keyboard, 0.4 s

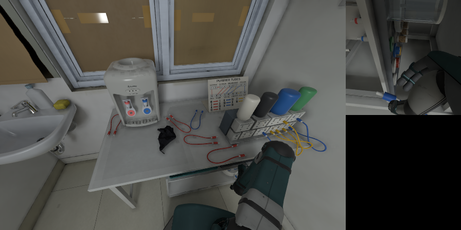R 555 887 362, 79 59 14, 1 -25 97, 30, tips 15 24 124, 21 69 125, 4 69 125. Base. Camera 1397, 0 66 75, 100 0 0

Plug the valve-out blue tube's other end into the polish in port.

> d21 f6 w3 e2
